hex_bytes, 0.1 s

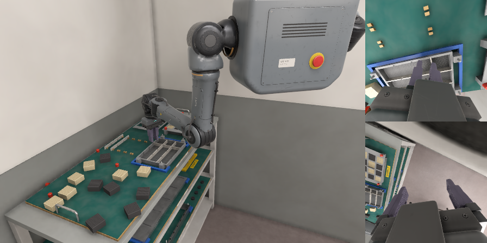R 389 257 1376, 0 100 0, 98 0 18, 94. L -166 590 1098, -1 100 1, 74 0 67, 20. Base. Camera 656, -1 41 91, 100 3 0

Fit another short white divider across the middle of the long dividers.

80080080080080080000087479D8057F58008E4C90800800800
